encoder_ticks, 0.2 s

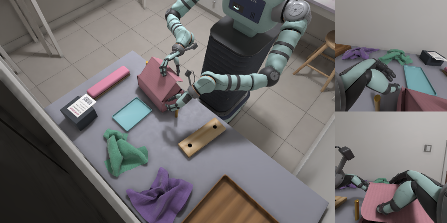R joints 44 30 -40 107 9 -66 119, 600 -36 162, 54 60 -60, 84 -38 37, 61, tips 13 2 105, 18 76 106, 3 76 105. L joints 62 28 -42 70 46 -51 107, 705 50 118, 28 -71 -65, -91 -42 7, 16, tips 13 -25 105, 18 -54 105, 4 -54 106. Torso joints 220. Base. Camera 1132 429 988, -38 -34 -86, -70 72 3
2552,2385,1590,3265,2156,1302,3406,61,13,2,105,18,76,106,3,76,105,2755,2371,1569,2848,2568,1466,3260,16,13,-25,105,18,-54,105,4,-54,106,220,0,0,2048

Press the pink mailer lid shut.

2552,2384,1589,3265,2153,1303,3407,61,12,3,105,18,76,106,3,76,105,2859,2287,1532,2612,2704,1528,3084,17,13,-25,105,18,-54,105,4,-53,106,220,0,0,2048
